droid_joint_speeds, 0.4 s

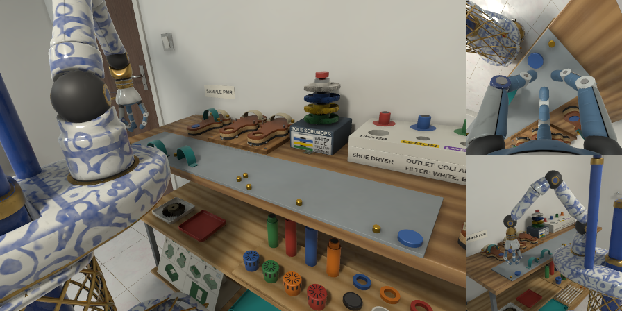R joints -53 29 -2 109 1 42 38, 333 343 89, 0 0 -100, 97 22 0, 28, tips 0 -22 146, 18 11 146, -19 11 146. Torso joints 541. Base. Camera -159 -640 370, 66 64 -40, 66 -74 -10

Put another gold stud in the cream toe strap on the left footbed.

[-0.15, 0.31, 0.04, -0.18, -0.02, -0.12, 0.13, 0.80, 0.000, 0.000, 0.000, 0.000, 0.000, 0.000, 0.000, 0.000, 0.000, 0.000, 0.000, 0.000, 0.000]
